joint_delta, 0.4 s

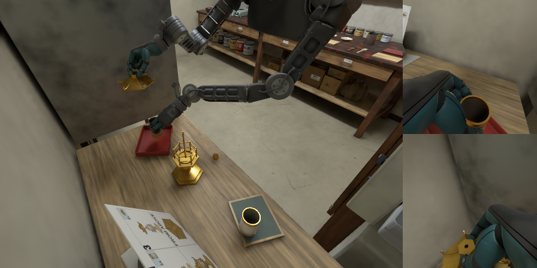R joints 39 14 -41 98 -9 -84 112, 675 -88 369, 62 39 -69, 54 -84 0, 13, tips 15 28 124, 15 66 126, 7 45 62, -10 43 56. L joints 30 0 -52 64 -20 -45 115, 641 -75 119, 39 -57 -72, -83 -56 0, 50, tips 15 -14 124, 24 -79 125, 6 -79 125, -10 -43 56. Torso joints 530. Camera 847 652 690, -40 -63 -66, -84 55 -2

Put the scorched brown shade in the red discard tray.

R500500500501501500499487t502521493i504479493m500500500r500500500 L503492500477500506498485t501484498i500508499m500508498r500500501
